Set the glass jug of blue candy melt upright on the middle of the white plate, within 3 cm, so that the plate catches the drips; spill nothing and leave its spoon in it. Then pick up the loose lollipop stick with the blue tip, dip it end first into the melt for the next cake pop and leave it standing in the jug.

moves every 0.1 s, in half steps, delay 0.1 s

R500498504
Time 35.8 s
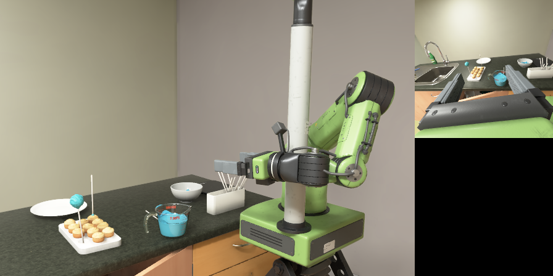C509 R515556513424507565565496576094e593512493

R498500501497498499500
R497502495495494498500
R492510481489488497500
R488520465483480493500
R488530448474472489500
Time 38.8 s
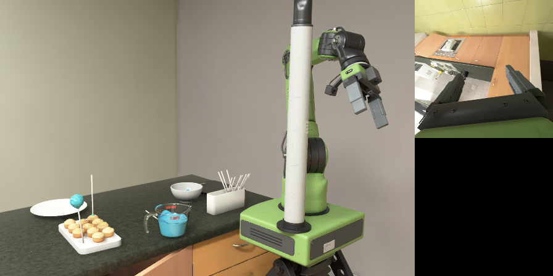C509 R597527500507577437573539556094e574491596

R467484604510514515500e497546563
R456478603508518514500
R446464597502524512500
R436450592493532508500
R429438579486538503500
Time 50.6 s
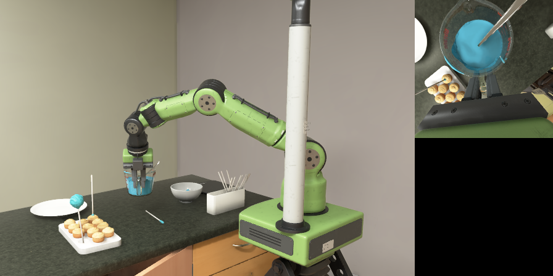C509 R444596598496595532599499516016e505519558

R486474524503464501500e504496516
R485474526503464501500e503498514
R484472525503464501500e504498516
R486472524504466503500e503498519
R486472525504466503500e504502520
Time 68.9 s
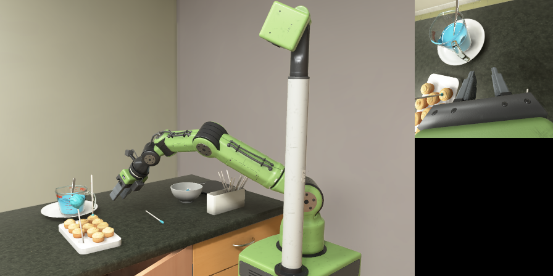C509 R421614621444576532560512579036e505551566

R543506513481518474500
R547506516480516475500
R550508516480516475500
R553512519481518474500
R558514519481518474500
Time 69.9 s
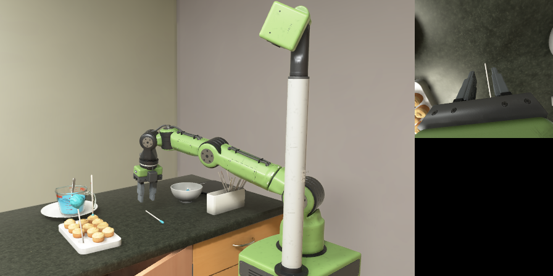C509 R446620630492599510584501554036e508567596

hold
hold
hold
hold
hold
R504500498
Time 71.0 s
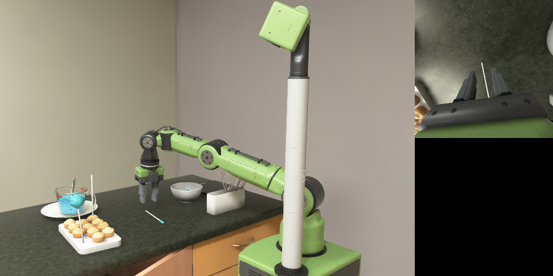C509 R447621630494599509585500553036e508568597

R498526501
R498534501
R500530500
R502522499
R502516499
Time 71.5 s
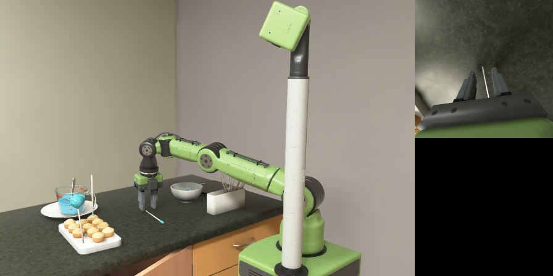C509 R446628631494599509585500553036e508571597

R504510500
hold
hold
R504500498
R504502498
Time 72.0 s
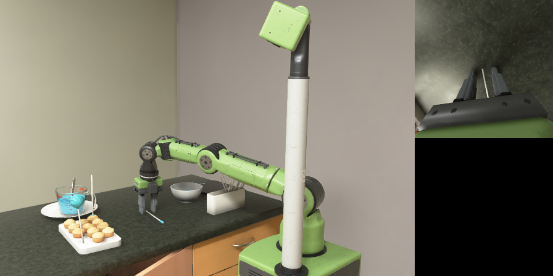C509 R446631631494599509585501553036e507572597

hold
hold
R504502500500500500464
hold
hold
hold
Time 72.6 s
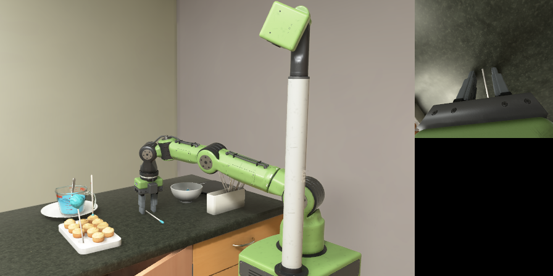C509 R447631631494599509585500553033e507572597

hold
R497502495
hold
hold
hold
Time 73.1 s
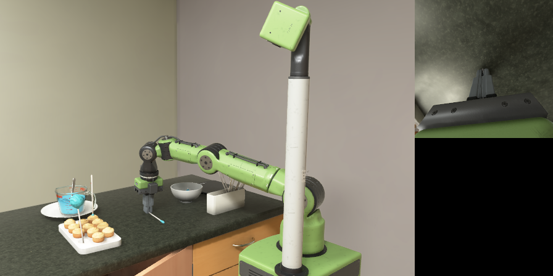C509 R447631631494599509585500553003e507572597

hold
R504490498
R504476495
R504450495501498502500
R502428495506496506500
R488414491510494515500
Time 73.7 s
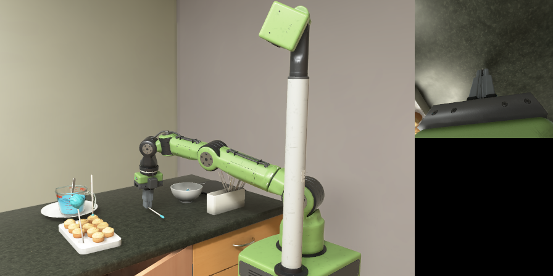C509 R446624630493599510584501554003e508569596

R472410486516492521500
R462412484520490525500
R457414484522488529500e510434447
R458420486521488530500
R459426488521490530500
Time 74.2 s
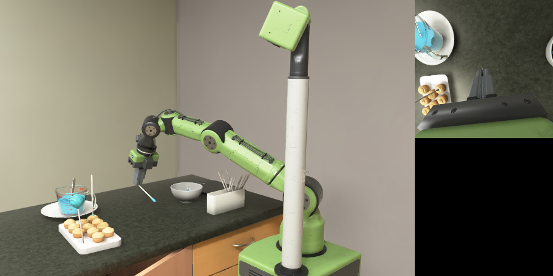C509 R437601626470592525578509562003e511552586

R457436492522488529500
R457446492522488529500
R458454493522488529500
R457458496522488529500
R458462498523490531500
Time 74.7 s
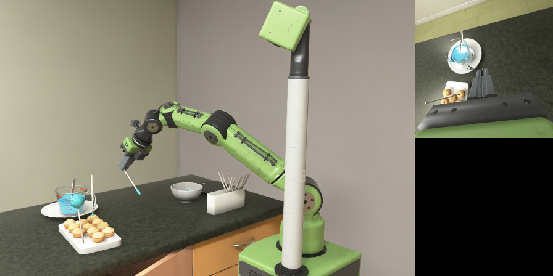C509 R424586624444574537567514573003e511543571

R461466499523490531500
R462468498522488529500
R461472499522488529500
R461474499521488530500
R461476496521488530500
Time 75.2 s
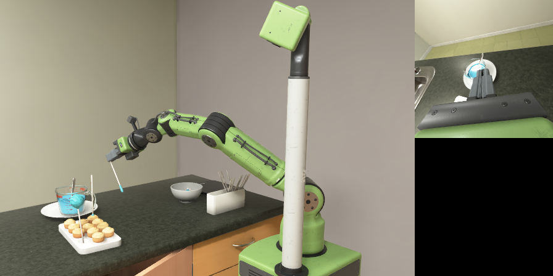C509 R412578624423547543554514583003e509543561

R461476496523488531500
R464480497523488531500
R464480497522488529500
R464480497521490530500
R464480497521488530500
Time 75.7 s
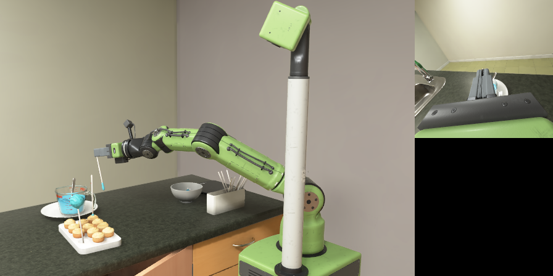C509 R401573623409515540541509591003e504551559

R465482498522488529500
R465482498523488531500
R467484497521490530500
R474488498515492524500
R484490500511494517500
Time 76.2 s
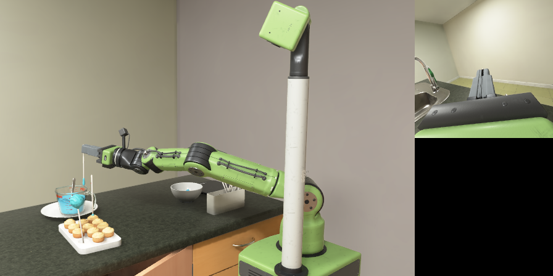C509 R390569622406483530530499595003e498566565

R496492500507496510500
hold
hold
hold
R504506498
R502516499
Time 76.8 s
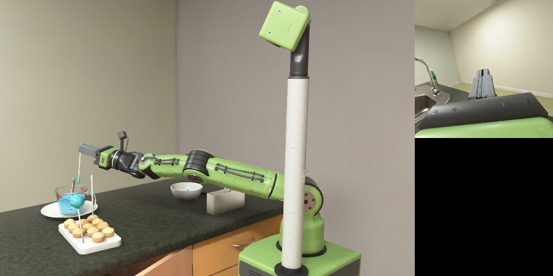C509 R389569622407477527528497596003e497573569

R503532501
R501546502
R500554500
R501558502
R501552502
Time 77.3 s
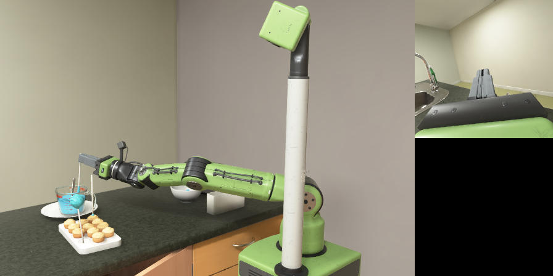C509 R388579622406477527528497596003e495579570

R503542501
R503534501
R504524500
R504520500
R504514498500500500523
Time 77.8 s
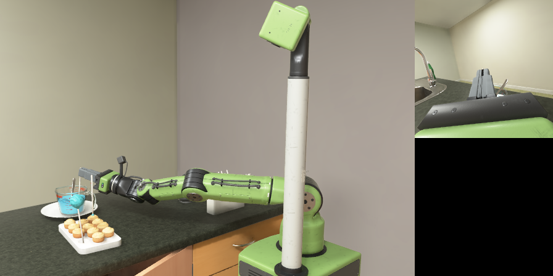C509 R388591623406477527528497596003e495588572

R504506498
hold
R504496500
hold
hold
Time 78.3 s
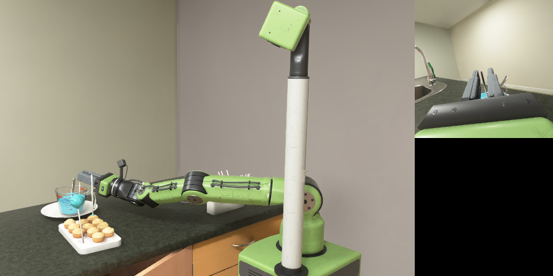C509 R388594623406477527528497596025e495590572

hold
hold
hold
hold
hold
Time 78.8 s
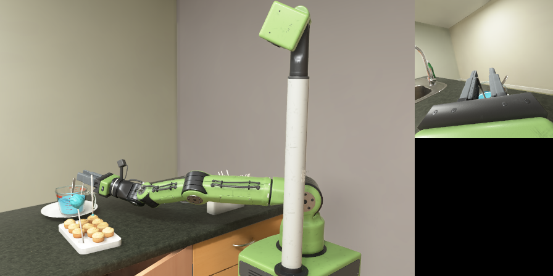C509 R388594623406477527528497596026e495590572

R503494501
hold
R504496500
hold
hold
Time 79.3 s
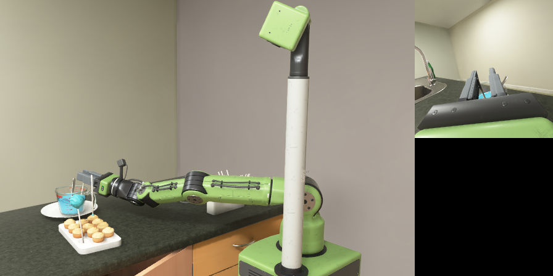C509 R388594623406477527528497596026e495590573

R510496497
R520492496
R535486490
R547480486
R557468483e504432457
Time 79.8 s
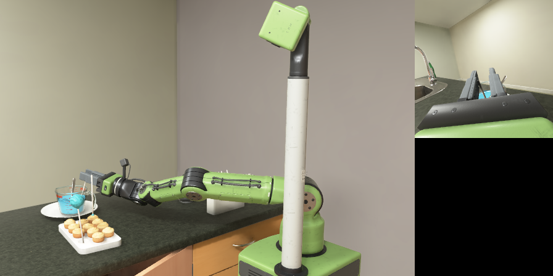C509 R391593622406477527528497596026e494585568

R559458484
R554454487
R543460488
R531470490
R520480496
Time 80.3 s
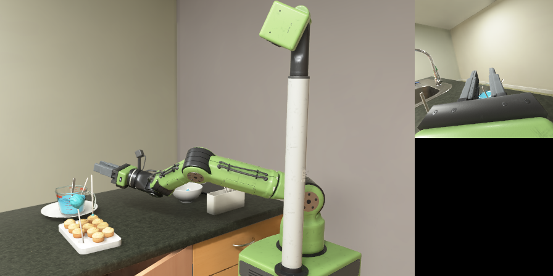C509 R405583618406477527528497596026e497568557

R511488499
hold
hold
hold
hold
